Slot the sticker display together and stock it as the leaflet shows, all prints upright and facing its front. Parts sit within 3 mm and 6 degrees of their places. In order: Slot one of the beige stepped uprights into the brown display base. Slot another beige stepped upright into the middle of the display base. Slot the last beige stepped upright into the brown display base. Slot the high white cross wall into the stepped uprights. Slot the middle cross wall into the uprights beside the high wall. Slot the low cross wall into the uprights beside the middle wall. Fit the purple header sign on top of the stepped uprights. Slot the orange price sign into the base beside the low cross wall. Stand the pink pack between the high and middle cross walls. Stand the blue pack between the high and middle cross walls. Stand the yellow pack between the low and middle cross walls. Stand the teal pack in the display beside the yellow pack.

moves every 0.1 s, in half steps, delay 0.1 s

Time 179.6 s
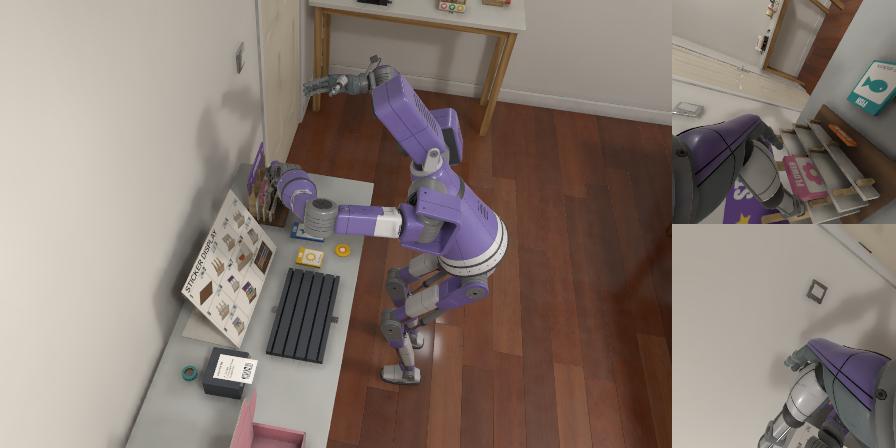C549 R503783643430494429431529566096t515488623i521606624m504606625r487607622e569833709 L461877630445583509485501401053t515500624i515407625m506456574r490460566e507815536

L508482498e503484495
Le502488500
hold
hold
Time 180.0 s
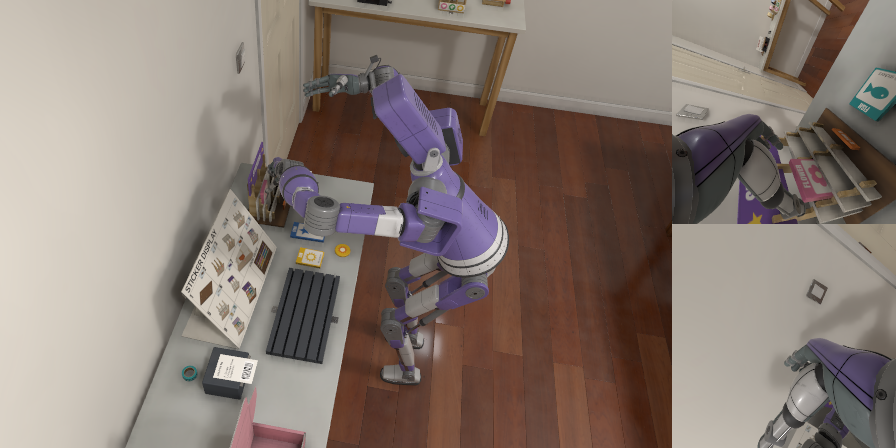C549 R503784643430494429431529566096t515488623i521606624m504606625r487607622e569833709 L463874629445583509485501401053t515500624i515407625m506456574r490460566e508812535

hold
hold
L517520485499500496500t500503500i500497500
L533542469500502494500
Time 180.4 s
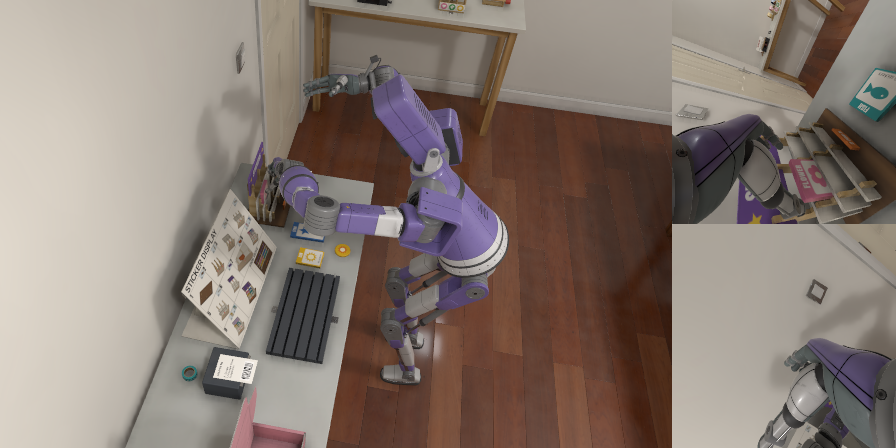C549 R503783643430494429431529566096t515488623i521606624m504606625r487607622e569833709 L463874629445583509485501401053t515500624i515407625m506456574r490460566e508812535

L544558456500502492500
L549564450499502490500i500499500
L553568449498502490500
L553568449498502490500
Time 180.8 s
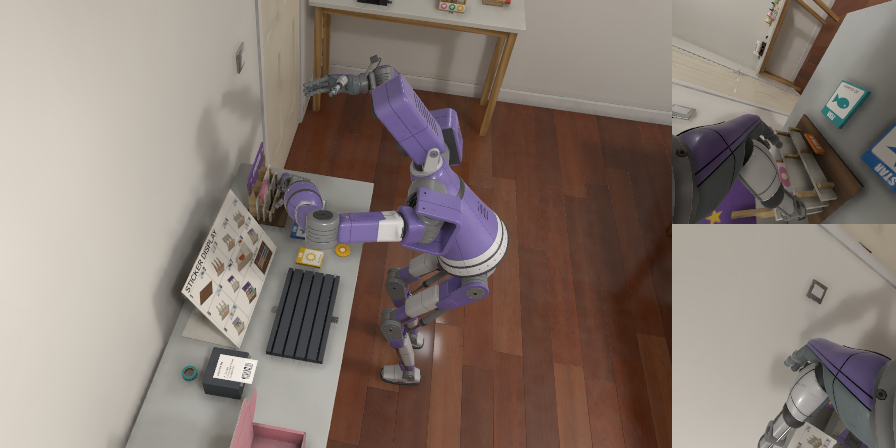C549 R503783643430494429431529566096t515488623i521606624m504606625r487607622e569834709 L473886620451587509484501401058t515503624i515404625m506456574r490460566e508817526

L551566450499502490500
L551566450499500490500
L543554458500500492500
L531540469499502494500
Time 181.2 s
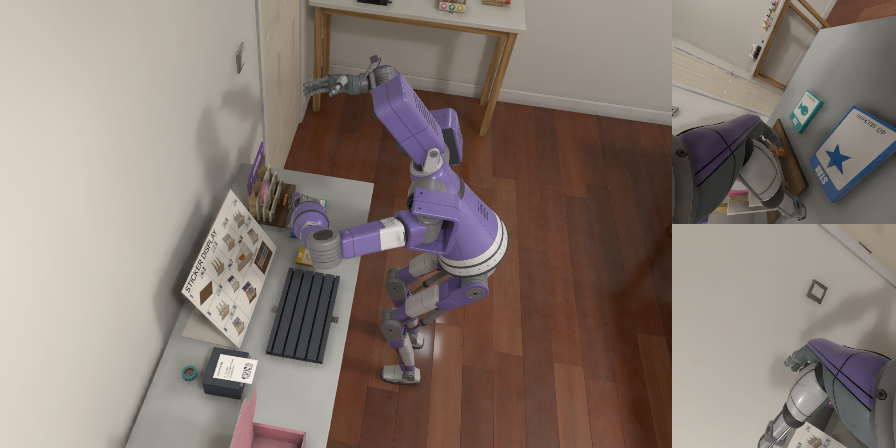C549 R503783643430494429431529566096t515488623i521606624m504606625r487607622e569834709 L484900610457590509483502401058t515503624i515403625m506456574r490460566e511826516

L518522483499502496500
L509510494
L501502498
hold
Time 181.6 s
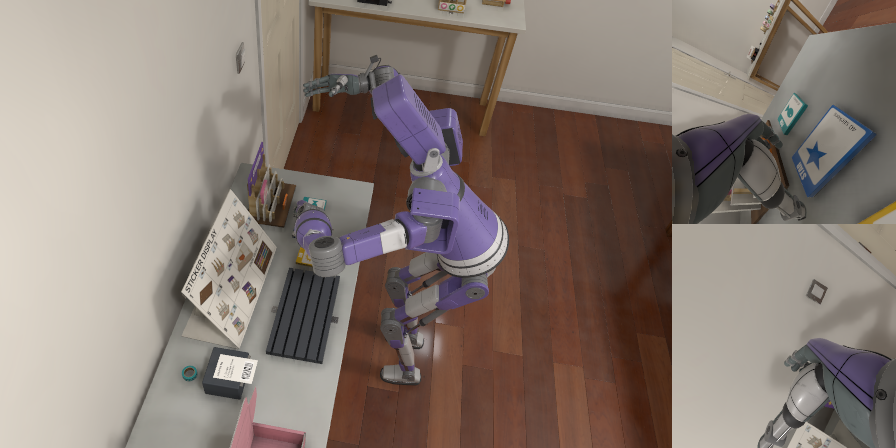C549 R503783643430494429431529566096t515488623i521606624m504606625r487607622e569834709 L487904607459591509482502402058t515503624i515403625m506456574r490460566e513829512

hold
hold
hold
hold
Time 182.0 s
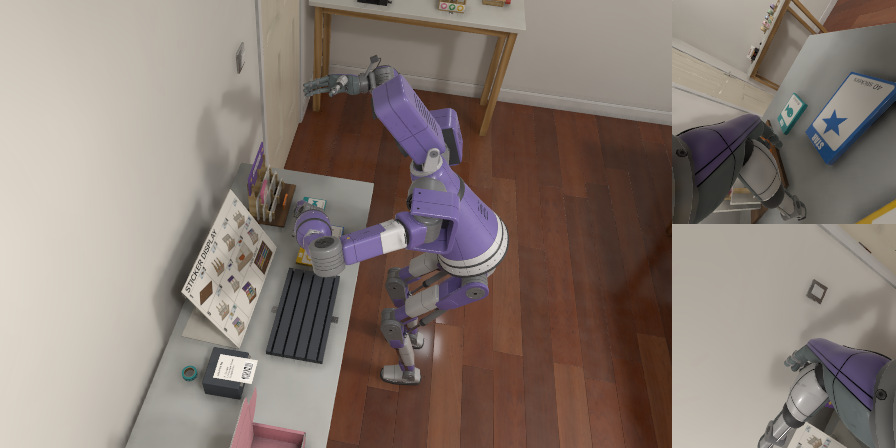C549 R503783643430494429431529566096t515488623i521606624m504606625r487607622e569834709 L487904607459591509482502402058t515503624i515403625m506456574r490460566e513829512

hold
L532500502e503508495
L561500505498498499500
L569500505
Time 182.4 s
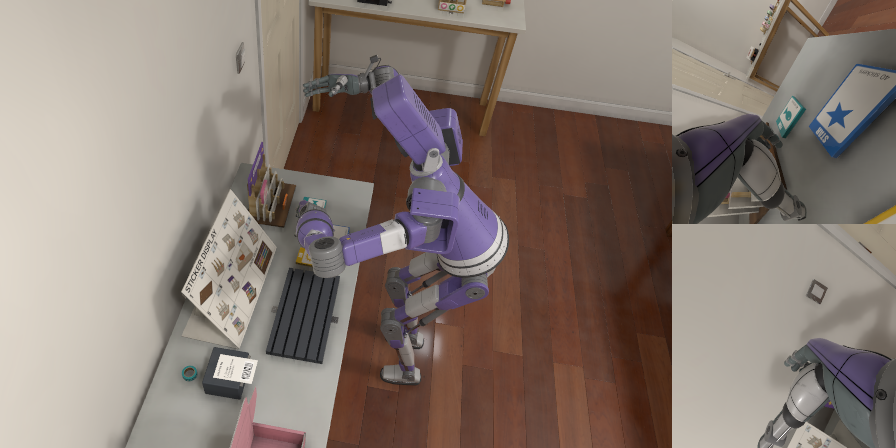C549 R503784643430494429431529566096t515488623i521606624m504606625r487607622e569833709 L491904607459591509482502402058t515503624i515403625m506456574r490460566e513830512

L561500503
L535500501
L516500500
hold
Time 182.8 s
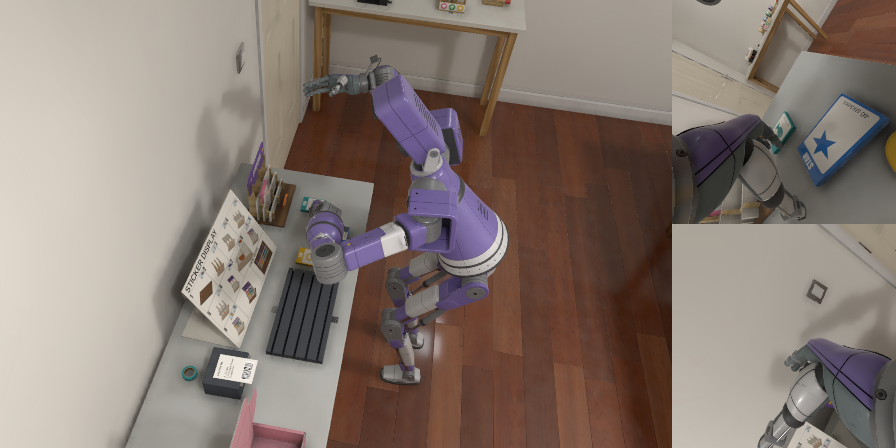C549 R503783643430494429431529566096t515488623i521606624m504606625r487607622e569834709 L502904608459591508483501401058t515503624i515403625m506456574r490460566e514835510

hold
hold
L515500500500500502500
L529500501
L533500500
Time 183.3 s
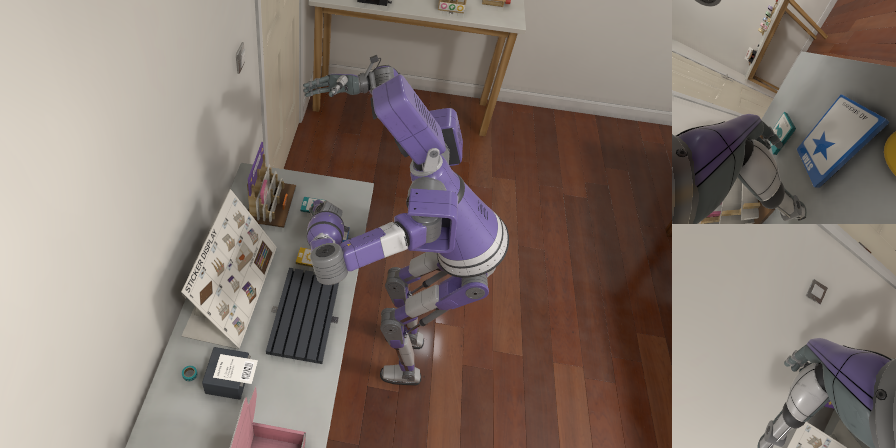C549 R503783643430494429431529566096t515488623i521606624m504606625r487607622e569833709 L503904608459591508483501401058t515503624i515403625m506456574r490460566e514836510

L527500499502500500500
L518502499
L508502500
hold
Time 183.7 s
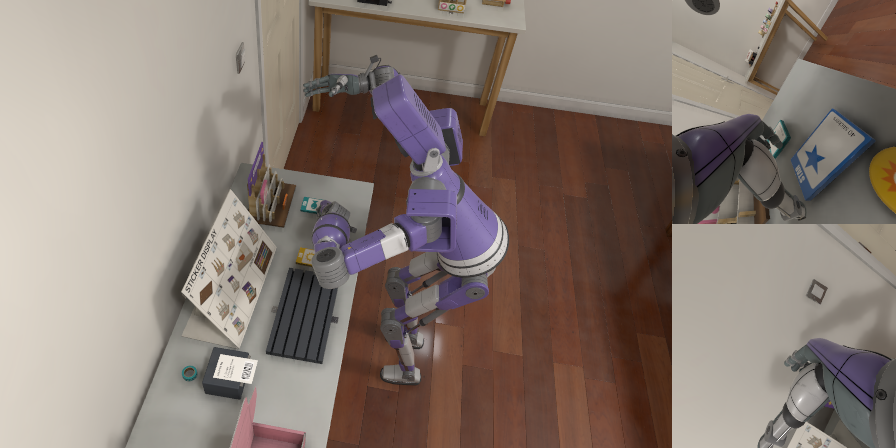C549 R503783643430494429431529566096t515488623i521606624m504606625r487607622e569833709 L508904608459591509483502401058t515503624i515403625m506456574r490460566e515839509

hold
hold
L496516501500502500500
L490534502
L490542502
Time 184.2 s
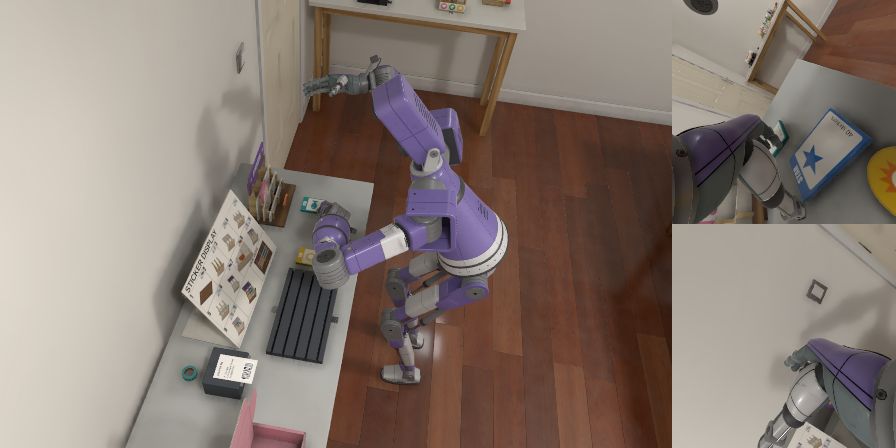C549 R503783643430494429431529566096t515488623i521606624m504606625r487607622e569833709 L508906608459591509483502402058t515503624i515403625m506456574r490460566e515839509

L490534502498500500500t500497500i500503500
L494522501i500502500
L496510501t500494501i500505501m500500498r500500498
Lt500499500i500501500m500500501r500500501
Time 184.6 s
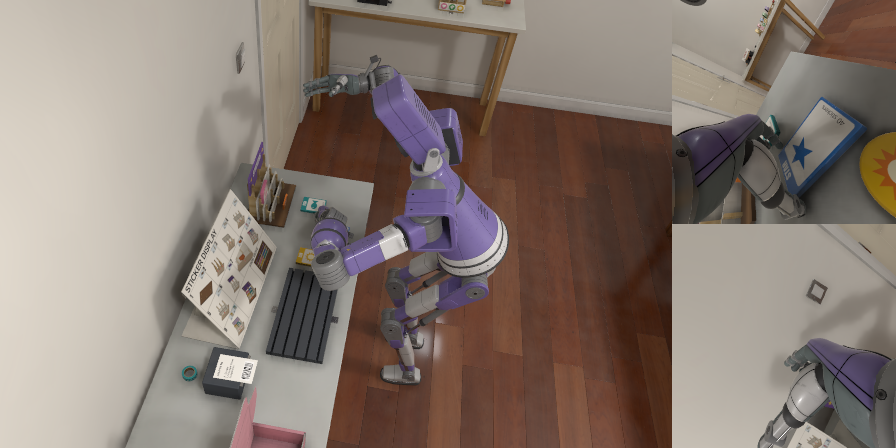C549 R503783643430494429431529566096t515488623i521606624m504606625r487607622e569833709 L506912608459591508483501402054t515500624i515406625m506456574r490460566e516843511

Lt500496500i500504500m500500499r500500499
Lt500500499i500499500m500500501r500500501
Lt500496500i500503500
Lt500495500i500503500
hold
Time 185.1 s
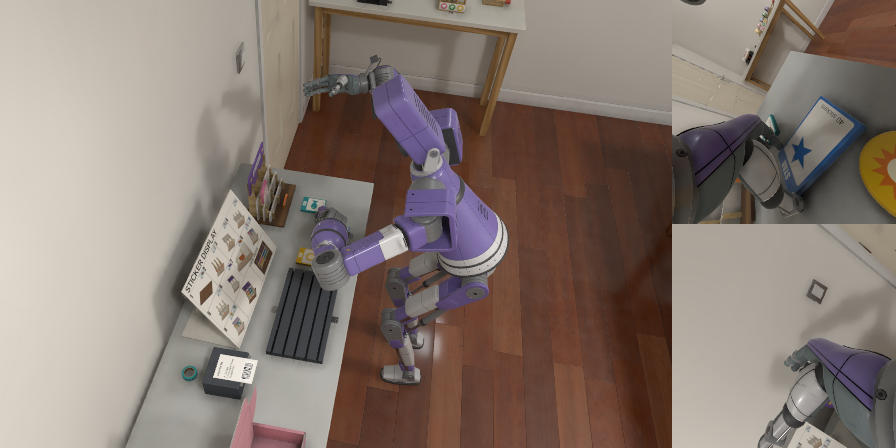C549 R503783643430494429431529566096t515488623i521606624m504606625r487607622e569833709 L506912608459591508483501402048t515496624i515410626m506456574r490460566e516844511

Lt500495500i500503500
Lt500498500i500502500
Lt500496500i500504500m500500497r500500497
Lt500495500i500505500
Lm500500497r500500497
Lm500500497r500500497
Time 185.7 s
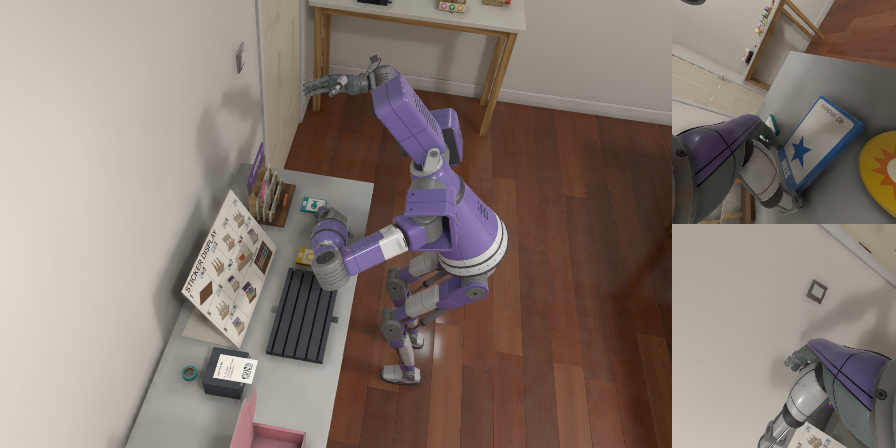C549 R503783643430494429431529566096t515488623i521606624m504606625r487607622e569833709 L506912608459591508483501402044t515493624i515411626m507456572r490460564e516844511

Lm500500497
L500496500m500500497r500499498
L502470500499500496500
L504440499500500492500e487440499
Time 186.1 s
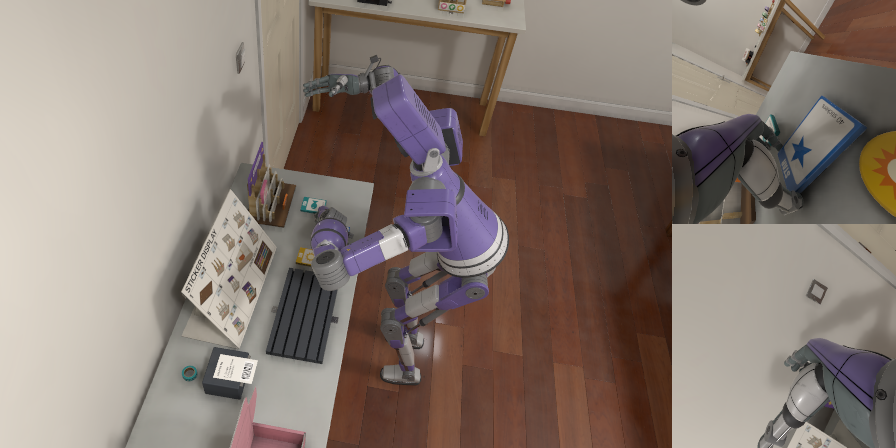C549 R503783643430494429431529566096t515488623i521606624m504606625r487607622e569833709 L507912608459591508483501402044t515493624i515412625m507456568r490459561e516843511

L504418499499500488500e487420497
L504414499496500484500
L502412500495500481500
L502412500495500479500
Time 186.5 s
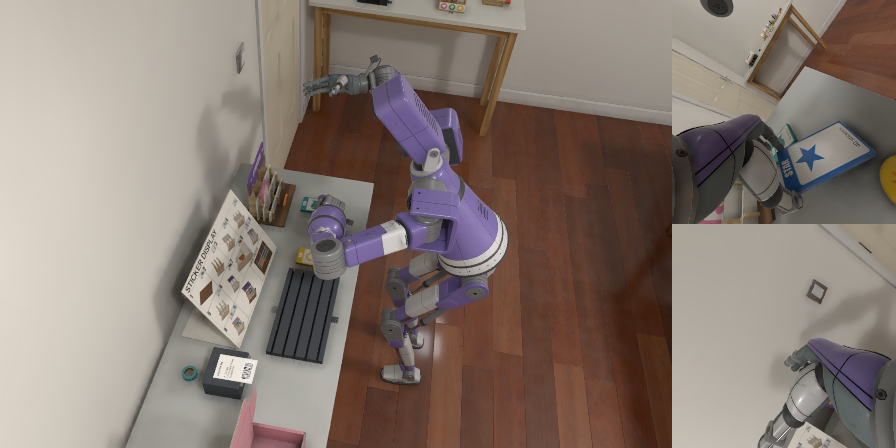C549 R503783643430494429431529566096t515488623i521606624m504606625r487607622e569833709 L508895608467594507483501402044t515493624i515412625m507456567r490459560e513830510

L500422502497500480500
L500436502498500486500
L500462500498500492500
L500482500499500496500
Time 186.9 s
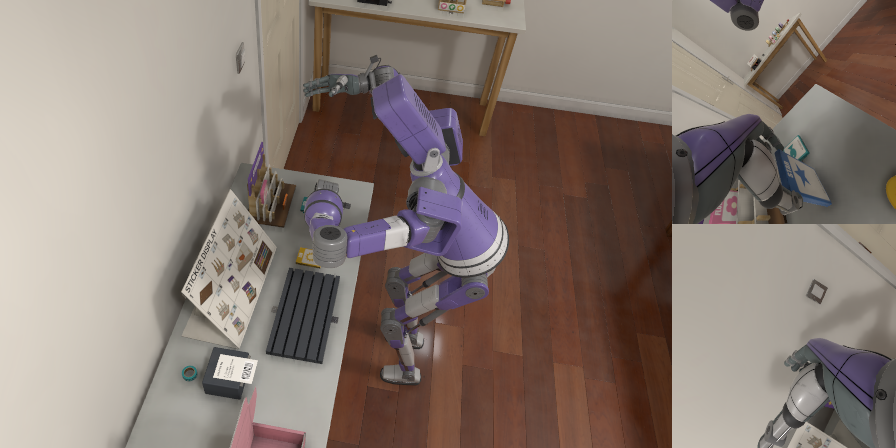C549 R503783643430494429431529566096t515488623i521606624m504606625r487607622e569833709 L508880608478597505483502402044t515493624i515412625m507456567r490459560e514816510

hold
hold
hold
L480492519501500504500t501491500i501509500r500500499e493488522
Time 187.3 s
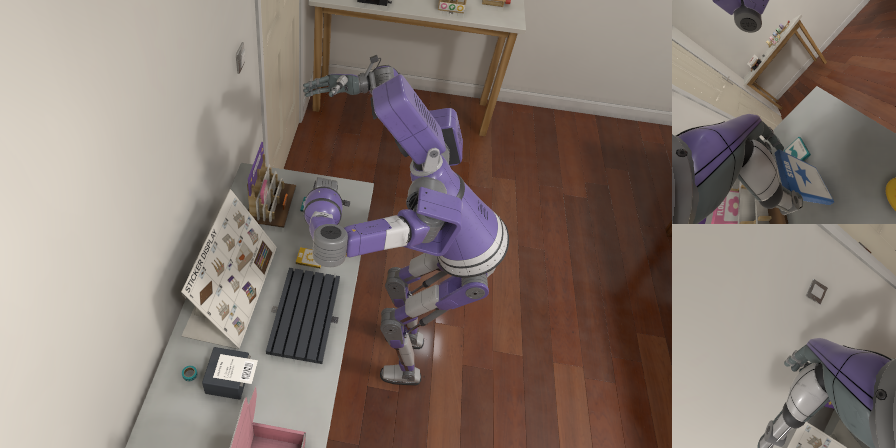C549 R503783643430494429431529566096t515488623i521606624m504606625r487607622e569833709 L508880608480598505483501402044t515493624i515412625m507456567r490459560e514815510

L458484539501500506500t501488500i501511500m500499498r500499498
L444476555500500508500t501487500i501512500m500500497r500499497
L437476561500498508500m500500497
L434470564502498510500m500500498r500499498
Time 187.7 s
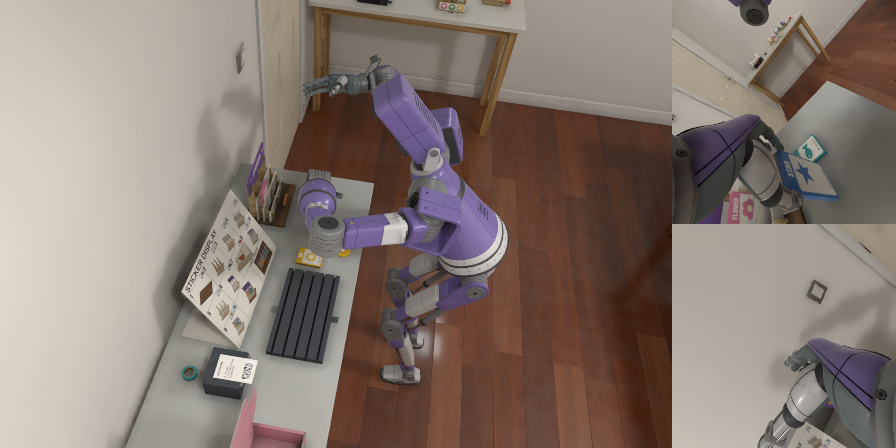C549 R503784643430494429431529566096t515488623i521606624m504606625r487607622e569833709 L499876617475597505483501402043t515492625i515412625m507456565r490458558e512813517

L435472562503498512500t500488499
L432472565503498512500e489492563
L432472567501498512500e491494570
L432472567501498510500e493500572
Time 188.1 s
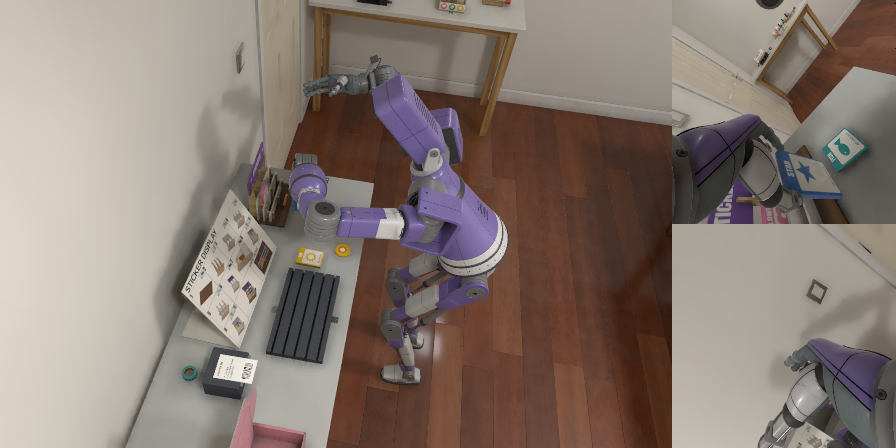C549 R503784643430494429431529566096t515488623i521606624m504606625r487607622e569833709 L485870630469595506484501401043t515492624i515412625m507456564r490457556e508812530

L434472564502500510500e497502569
L433474562503500512500
L437474559503498512500
L445476553502498510500
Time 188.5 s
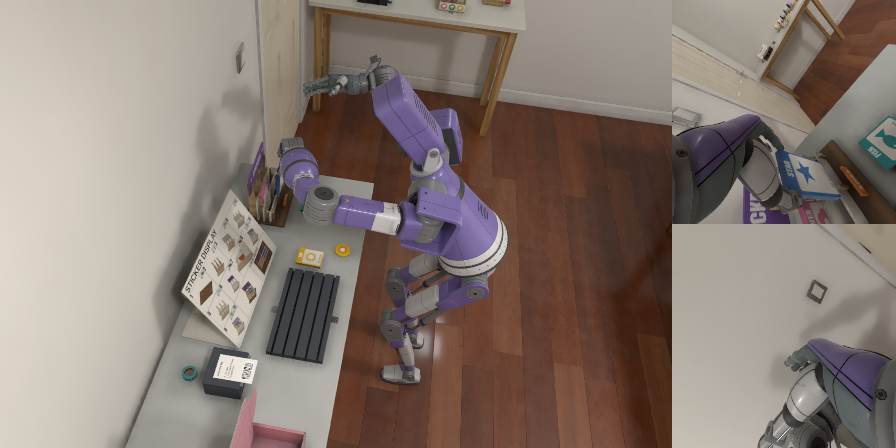C549 R503783643430494429431529566096t515488623i521606624m504606625r487607622e568834709 L471865643462592506484500401043t515492624i515412625m507456564r490457556e507812545

L459482541
L477490522501500504500
L490496509501500504500
hold
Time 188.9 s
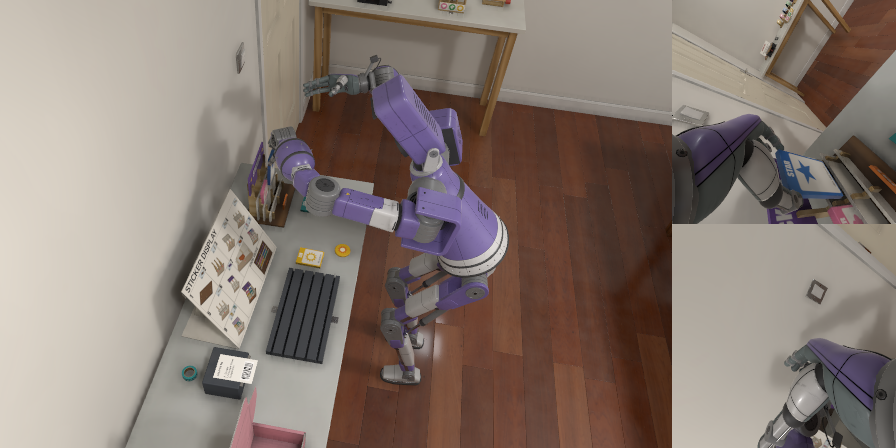C549 R503783643430494429431529566096t515488623i521606624m504606625r487607622e568833709 L463862650459591507485501401043t515492624i515412625m507456564r490457556e508815556

hold
hold
hold
hold
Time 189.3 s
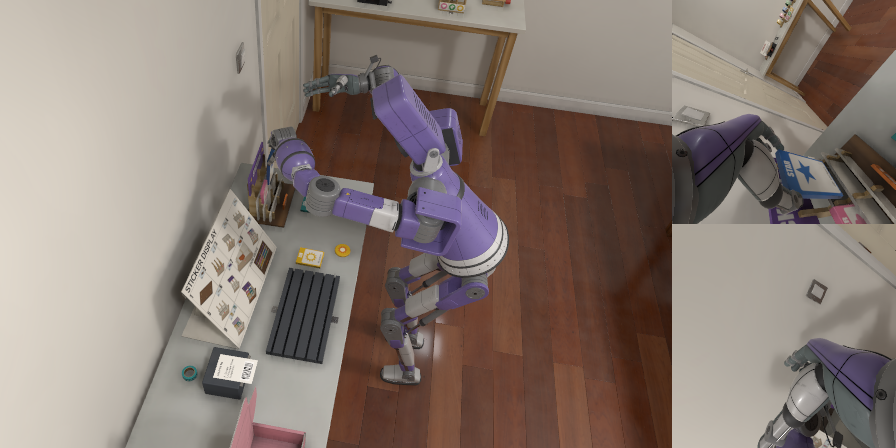C549 R503783643430494429431529566096t515488623i521606624m504606625r487607622e568834709 L463861650458591507485501401043t515492624i515412625m507456564r490457556e508815556

L492502500
L484506502
L480508503500498500500
L483508504
